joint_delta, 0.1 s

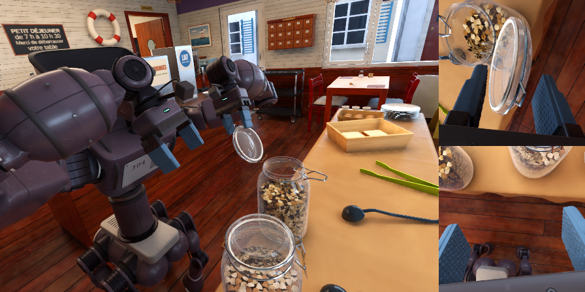R joints 135 78 -60 124 -83 93 65, 605 -146 346, 48 12 -87, 23 -97 0, 94. L joints 120 68 -44 125 -86 98 0, 593 99 315, 42 -22 -88, -91 -11 -41, 48. Torso joints 105. Camera 915 -432 537, -55 73 -41, 82 57 -10

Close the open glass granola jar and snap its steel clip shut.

L480490509433542486451500
